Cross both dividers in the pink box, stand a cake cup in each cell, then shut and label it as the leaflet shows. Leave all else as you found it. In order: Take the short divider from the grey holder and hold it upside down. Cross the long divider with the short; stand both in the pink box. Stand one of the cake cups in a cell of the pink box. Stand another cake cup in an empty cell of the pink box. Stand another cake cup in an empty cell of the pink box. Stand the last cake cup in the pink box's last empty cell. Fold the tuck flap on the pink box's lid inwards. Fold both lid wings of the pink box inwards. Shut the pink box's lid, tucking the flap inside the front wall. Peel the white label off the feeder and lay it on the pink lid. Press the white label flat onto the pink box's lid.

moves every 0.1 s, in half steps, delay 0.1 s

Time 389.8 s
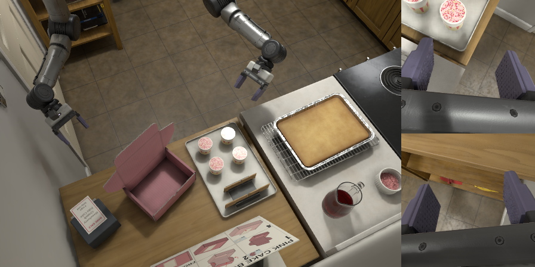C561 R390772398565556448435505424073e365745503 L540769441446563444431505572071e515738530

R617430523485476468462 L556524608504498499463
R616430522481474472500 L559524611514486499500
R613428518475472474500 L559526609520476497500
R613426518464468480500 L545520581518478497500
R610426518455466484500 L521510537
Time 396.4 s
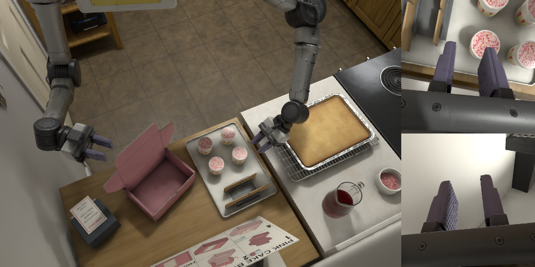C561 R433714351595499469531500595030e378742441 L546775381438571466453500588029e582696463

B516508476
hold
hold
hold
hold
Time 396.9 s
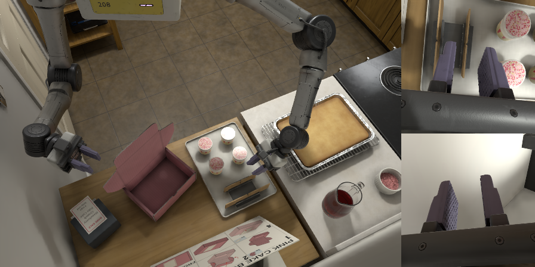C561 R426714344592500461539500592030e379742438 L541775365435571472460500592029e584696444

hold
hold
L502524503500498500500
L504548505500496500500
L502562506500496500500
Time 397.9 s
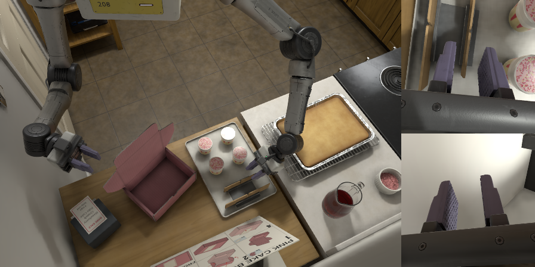C561 R426714344592500461539500592030e379742439 L543793367436570469456500590029e576708444

L500538500
L500534500
L500520500502498499500
L500508500
hold
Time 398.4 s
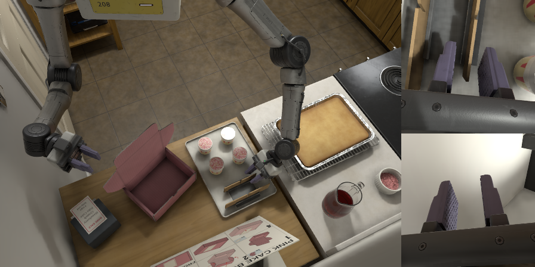C561 R426714344592500461539500592030e379742439 L543802367437571468455500590029e570715442

L502500499500500500493
hold
hold
hold
hold
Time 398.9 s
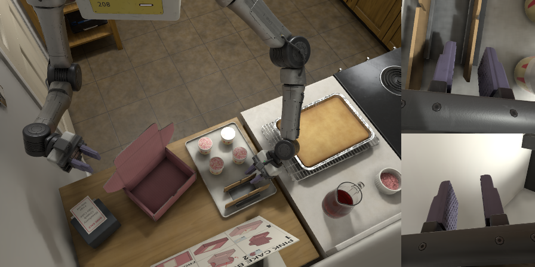C561 R426714344592500461539500592030e379742439 L543802367437571468455500589026e570715442

L500500500500500500493
hold
L500500500500500500494
hold
L500500500500500500497
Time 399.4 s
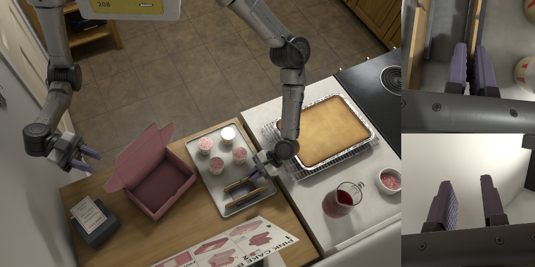C561 R426714344592500461539500592030e379742439 L543802367437571468455500589009e570715442

hold
L500500500500500500497
hold
hold
hold
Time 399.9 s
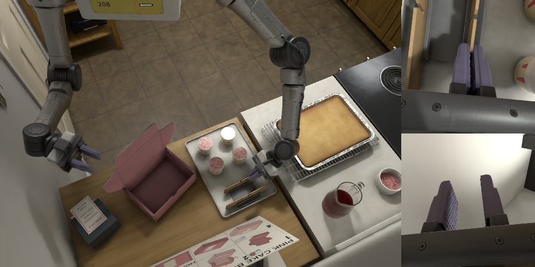C561 R426714344592500461539500592030e379742439 L543802367437571468455500589002e570715442

hold
L500472500
L497442500
L488424494500506500500
L468418485500512500500e537448489
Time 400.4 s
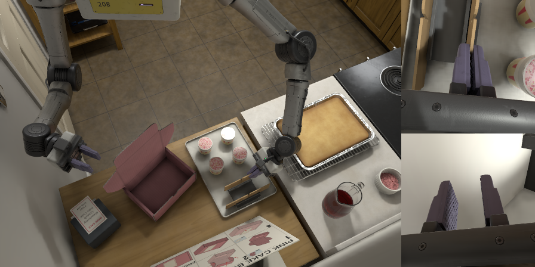C561 R426714344592499461539500592030e379742439 L543795367437571469455500589002e574711444

L442410471500520500500e528452474
L427406465500526500500e516460462
L418404463501528502500
L417402461500528503500
L417404461500528503500
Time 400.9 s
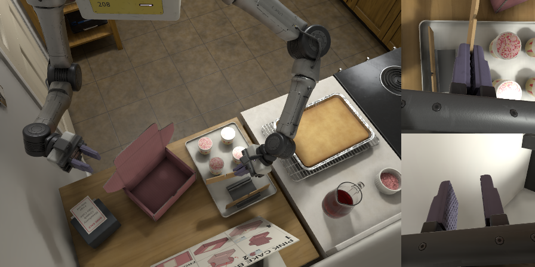C561 R426714344592499461539500592030e379742439 L526770359432571482474500597002e580699437

L415406459500528500500
L414408458500528500500
L414412458500526500500
L411414458500526500500
L407414456500528500500
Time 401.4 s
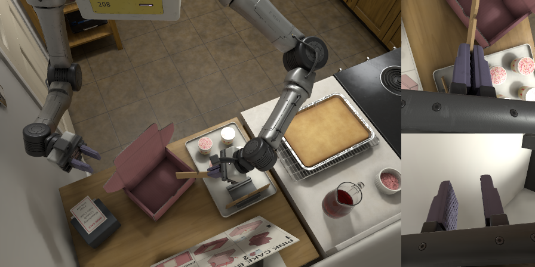C561 R426714344592499461539500592030e379742439 L503746348430571499499500600002e575697421

L407416456501528502500e443488413
L407420456501526502500e434484412
L406420454500526500500e427478412
L406422454500526500500
L406420454498526501500
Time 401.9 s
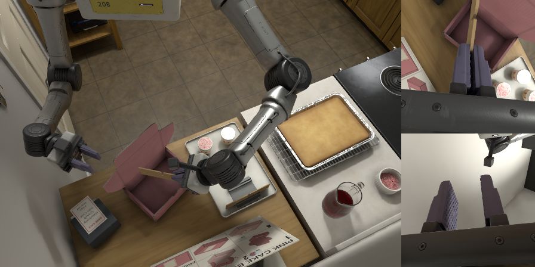C561 R426714344592499461539500592030e379742439 L478724337432571517524500597002e558694399

L413426456498524501500
L444454473500516500500
hold
hold
hold
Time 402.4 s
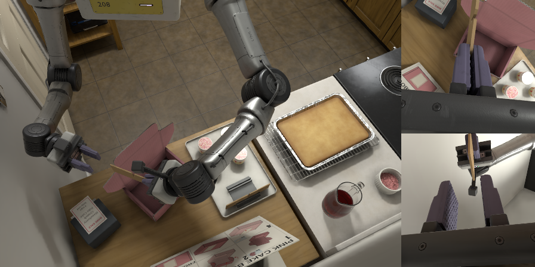C561 R426714344592499461539500592030e379742439 L464712330435571527538500593002e540687384

R522498493
R545498486500498500500
R556498481
R555498483
R549500485
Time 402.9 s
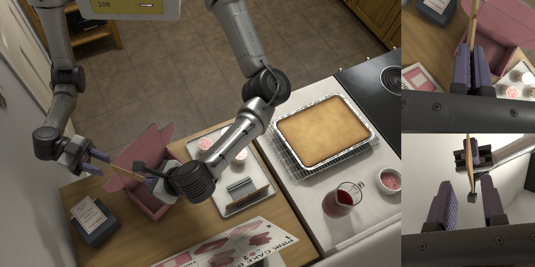C561 R435713341593499462538500593030e382741436 L464712330434571527538500593002e541688384

R543500487
R537498486
R533498487
R518502491
R506500498
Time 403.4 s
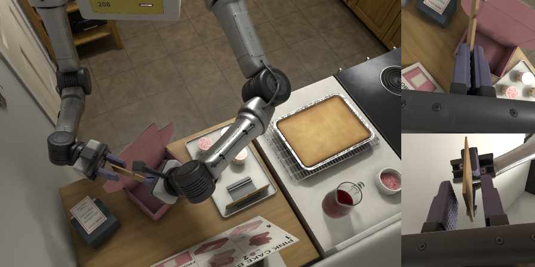C561 R445713337593499462538500593030e389740431 L464712330434571527538500593002e541688384

R501500502501498502500
R500500500500498500493
R499500498500500500500
hold
hold
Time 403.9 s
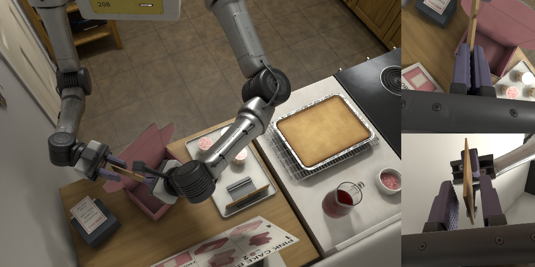C561 R445713337593500463537500593024e389739431 L464712330434571527538500593002e541688384

R500500500500500500493
hold
R500500500500500500493
hold
R500500500500500500497
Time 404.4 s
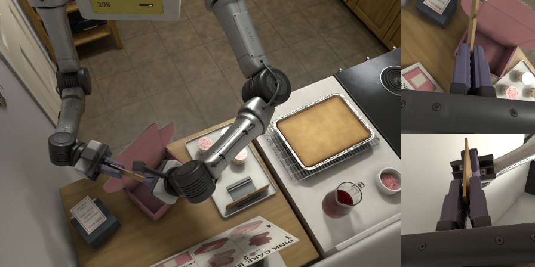C561 R445713337593500463537500593009e389739431 L464712330434571527538500593002e541688384

hold
R500500500500500500497
hold
hold
L500500500500500500524
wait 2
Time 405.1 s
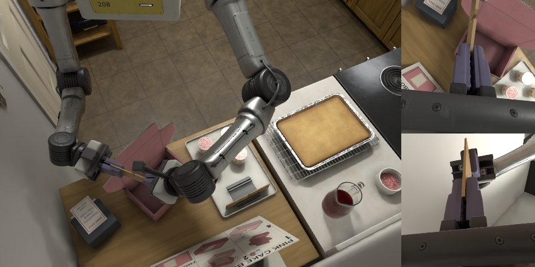C561 R445713337593500463537500593003e389739431 L464712330434571526537500593002e541688384

hold
hold
hold
hold
hold
L512486496
